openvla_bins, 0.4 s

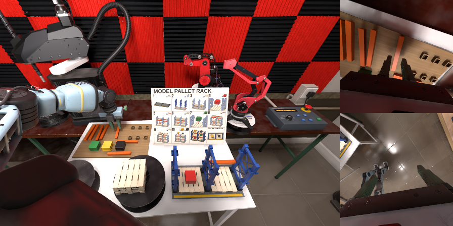R 472 258 140, 1 77 64, 89 29 -35, 110. L -302 77 761, 0 78 63, 99 -6 8, 27. Base. Head 27 40. Camera 600, 0 -77 -64

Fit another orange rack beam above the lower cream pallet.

128 128 128 128 128 128 255 128 132 131 128 128 128 62 128 128 128 128 128
